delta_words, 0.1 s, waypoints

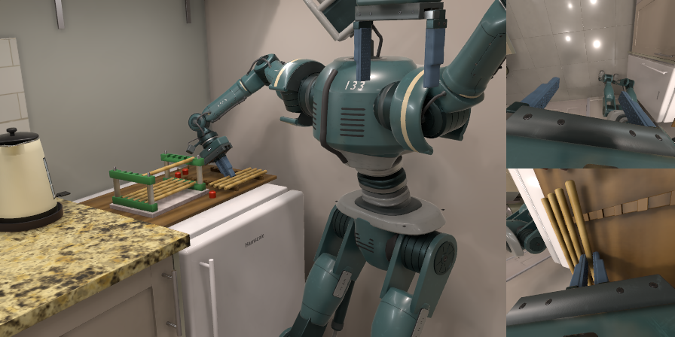R -98 500 1722, 47 81 -35, -65 59 49, 11. L 192 81 741, 0 100 0, -56 0 83, 110. Base. Camera 535, -1 27 96, 100 4 0

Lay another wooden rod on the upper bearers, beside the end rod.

R up 19 tipaway 0 close 2 L right 0 B500500500
